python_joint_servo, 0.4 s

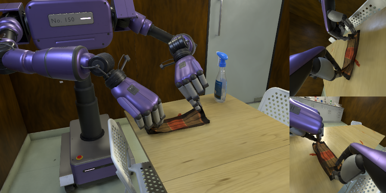R joints 83 -1 -85 61 72 -50 39, 842 262 786, -22 26 -94, 85 53 -5, 13, tips 27 53 216, 29 109 217, 10 76 125, -17 71 111, -37 69 101. L joints 35 56 -30 114 35 -60 -2, 831 499 816, 39 33 -86, -80 59 -14, 0, tips 25 -71 219, 28 -94 221, 11 -78 110, -17 -75 98, -39 -73 89. Torso joints 367. Camera 1632 -2 1272, -88 26 -40, 31 95 -6
right.servo_j([1.444, -0.020, -1.486, 1.071, 1.259, -0.864, 0.674])
right.gripper.move(0.013)
right.move_thumb(0.027, 0.053, 0.216)
right.move_index(0.029, 0.109, 0.217)
right.move_middle(0.010, 0.076, 0.125)
right.move_ring(-0.017, 0.071, 0.111)
right.move_little(-0.037, 0.069, 0.101)
left.servo_j([0.618, 0.984, -0.529, 1.998, 0.613, -1.040, -0.032])
left.gripper.move(0.000)
left.move_thumb(0.025, -0.071, 0.219)
left.move_index(0.028, -0.094, 0.221)
left.move_middle(0.011, -0.078, 0.110)
left.move_ring(-0.017, -0.075, 0.098)
left.move_little(-0.039, -0.073, 0.089)
torso.move(0.367)

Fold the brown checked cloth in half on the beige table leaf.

right.servo_j([1.457, -0.018, -1.519, 1.069, 1.281, -0.844, 0.683])
right.gripper.move(0.026)
right.move_thumb(0.026, 0.045, 0.218)
right.move_index(0.027, 0.119, 0.219)
right.move_middle(0.010, 0.076, 0.129)
right.move_ring(-0.017, 0.071, 0.116)
right.move_little(-0.037, 0.069, 0.105)
left.servo_j([0.620, 0.985, -0.529, 1.998, 0.616, -1.041, -0.033])
left.move_thumb(0.027, -0.088, 0.213)
left.move_index(0.031, -0.076, 0.215)
left.move_ring(-0.018, -0.075, 0.098)
left.move_little(-0.038, -0.073, 0.089)
torso.move(0.366)
